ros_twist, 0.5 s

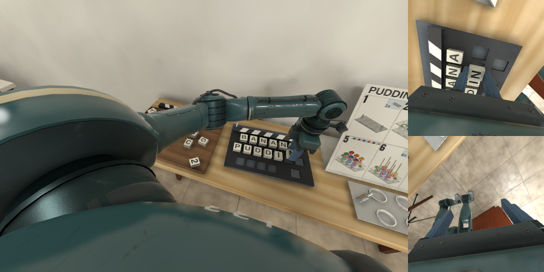R 307 -300 246, 0 1 -100, 0 -100 -1, 110. L 546 72 54, 0 2 -100, -88 -48 -1, 33. Base. Head 45 47. Camera 86 56 508, 48 48 -74, 70 -71 0

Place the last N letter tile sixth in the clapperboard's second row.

right_twist: {linear: {x: 0.000, y: 0.000, z: 0.000}, angular: {x: 0.00, y: 0.00, z: 0.00}}
right_gripper: {position: 0.110}
left_twist: {linear: {x: -0.002, y: -0.001, z: -0.043}, angular: {x: 0.00, y: 0.00, z: 0.03}}
left_gripper: {position: 0.028}
cmd_vel: {linear: {x: 0.000, y: 0.000}, angular: {z: 0.000}}
head: {pan: 0.00, tilt: 0.00}
